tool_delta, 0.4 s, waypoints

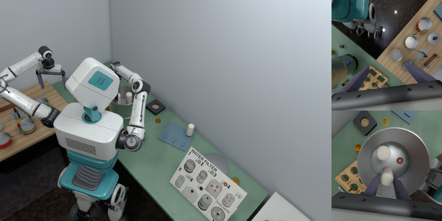R -197 1309 1363, 0 100 0, -5 0 -100, 44. L -579 1180 1267, 0 100 0, -100 0 -5, 128. Base. Camera 1586, 8 72 69, 99 -11 0

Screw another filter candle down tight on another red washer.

R501499501500500540512 L500499499500500500500 B500500500
